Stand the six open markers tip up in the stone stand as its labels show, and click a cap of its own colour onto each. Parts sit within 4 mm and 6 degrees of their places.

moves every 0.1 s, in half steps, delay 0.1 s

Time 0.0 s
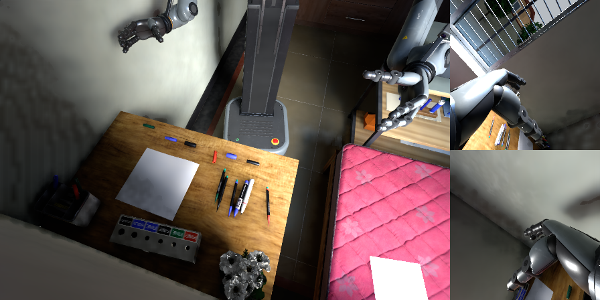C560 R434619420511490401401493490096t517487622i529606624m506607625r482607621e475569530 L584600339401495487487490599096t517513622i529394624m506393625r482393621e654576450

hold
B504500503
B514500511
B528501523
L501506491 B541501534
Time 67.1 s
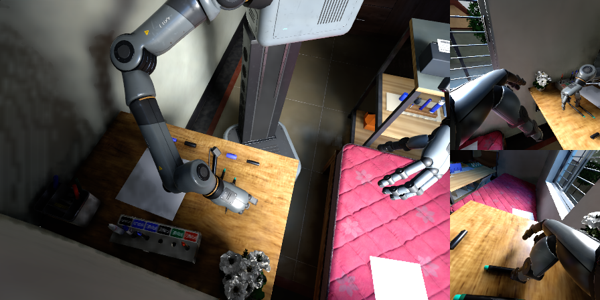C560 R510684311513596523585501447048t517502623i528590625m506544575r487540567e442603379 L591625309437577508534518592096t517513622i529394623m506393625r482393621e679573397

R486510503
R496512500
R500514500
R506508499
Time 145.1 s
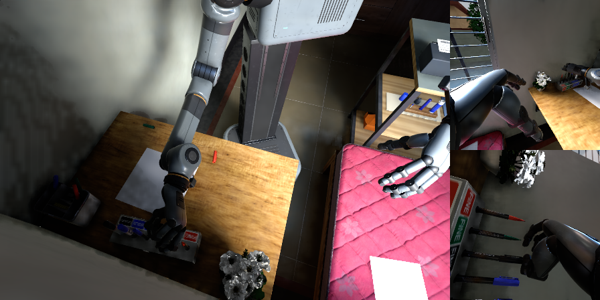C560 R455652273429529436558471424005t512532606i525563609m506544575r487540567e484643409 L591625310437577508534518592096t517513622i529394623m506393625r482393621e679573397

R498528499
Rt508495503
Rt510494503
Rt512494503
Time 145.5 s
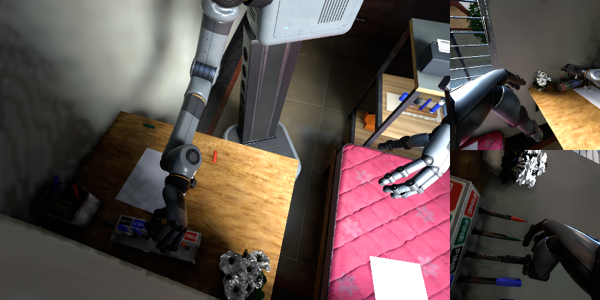C560 R455653273429529436558471423004t510533606i525563609m506544575r487540567e483642409 L591625310437577508534518592096t517513622i529394623m506393625r482393621e679573397

Rt513493503
R498524499t514493503
R498514496t515493503
R494502494
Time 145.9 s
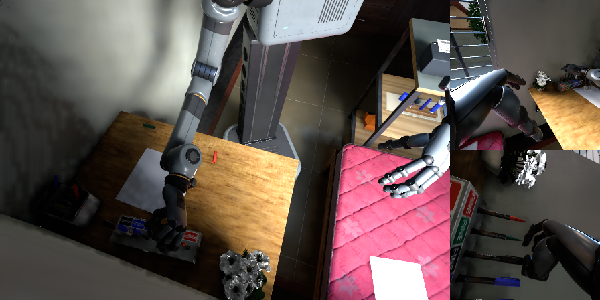C560 R455652273429529436558472423006t512531606i525563609m506544575r487540567e484643409 L591625310437577508534518592096t517513622i529394623m506393625r482393621e679573397

R495494492t514495503
R499488494e509502496
R503478499
R504470505t506497501
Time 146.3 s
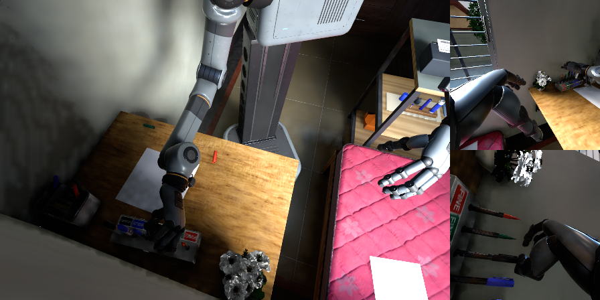C560 R455649272429530436557472423010t523527609i525563609m506544575r487540567e489644407 L591625309437577508534518592096t517513622i529394623m506393625r482393621e679573397

R505472518502494501500t500499500
R508482531509486501500t494503499
R502496546515478502500t491504499e436482552
R494506555518472505500t492502499i500502500
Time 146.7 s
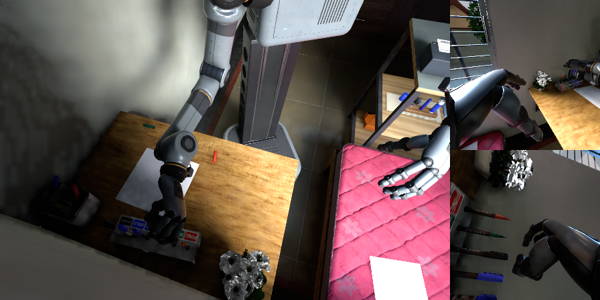C560 R456644277434533433563476426010t523527609i525563609m506544575r487540567e491644410 L591625309437577509534518592096t517513622i529394623m506393625r482393621e679573397

R488514561521470504500
R486516562523470505500i500501500
R486518562523470505500
R484518563523470505500
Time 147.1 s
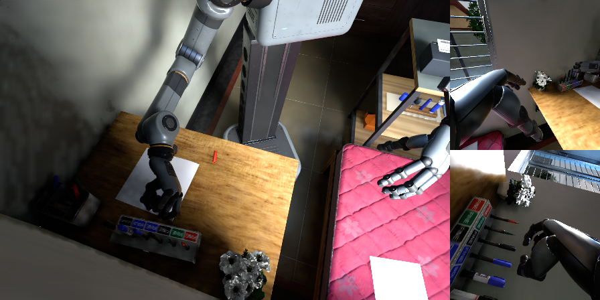C560 R454647290448542426579490439010t517528608i526565609m506544575r487540567e472636424 L590625309437577509534518592096t517513622i529394623m506393625r482393621e679573397

R481520564525472506500
R481522564526472507500
R480522565526474507500
R479522567526476507500
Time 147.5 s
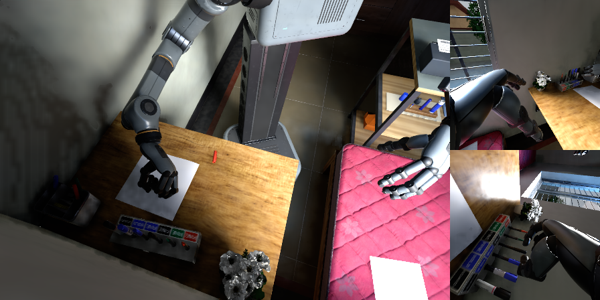C560 R451652304462554425590504457010t517528608i526565609m506544575r487540567e461626433 L590625309437577508534518592096t517513622i529394623m506393625r482393621e679573397

R479522567529476507500
R479522567529476507500
R480522565529478507500
R481520564531478508500
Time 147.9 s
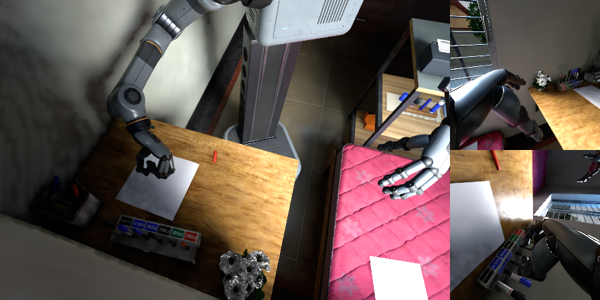C560 R447657319471567431596517476010t517528608i526565609m506544575r487540567e454617439 L590625309437577508534518592096t517513622i529394623m506393625r482393621e679573397

R479518563532478506500
R482520562532480506500e475464503
R483518560532480506500
R483516560532480506500
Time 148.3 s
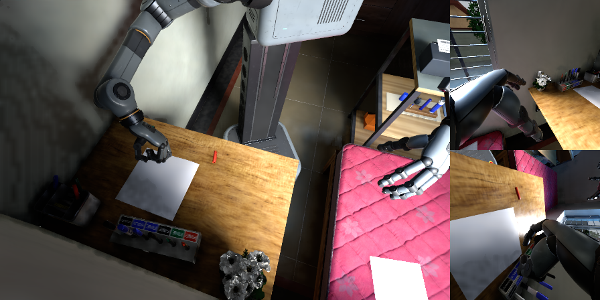C560 R443662333477580444597525496010t517528608i526565609m506544575r487540567e448608441 L590625309437577508534518592096t517513622i529394623m506393625r482393621e679573397

R483516560530480505500
R484516559530478505500
R486516560530478505500
R487516558530478505500
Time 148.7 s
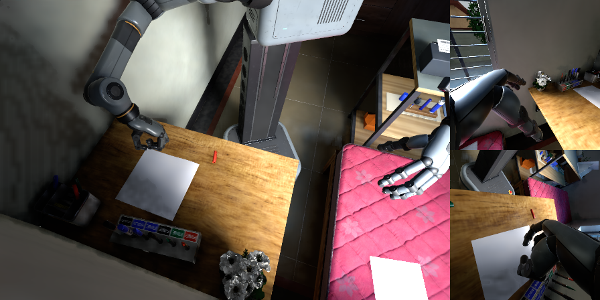C560 R440666347481590460594528518010t517528608i526565609m506544575r487540567e443600440 L590625309437577508534518592096t517513622i529394623m506393625r482393621e679573397

R488514556530478505500
R488514556530476505500
R489514555527474505500
R489514555527476505500
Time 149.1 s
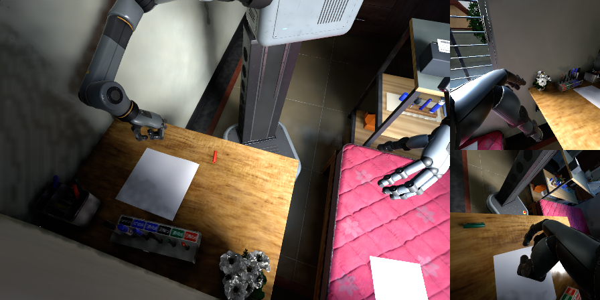C560 R437669360483596477588525541010t517528608i526565609m506544575r487540567e439593438 L590625309437577508534518592096t517513622i529394623m506393625r482393621e679573397

R490514553527476505500
R491516551527474505500
R492516550527472505500
R493516545525472506500
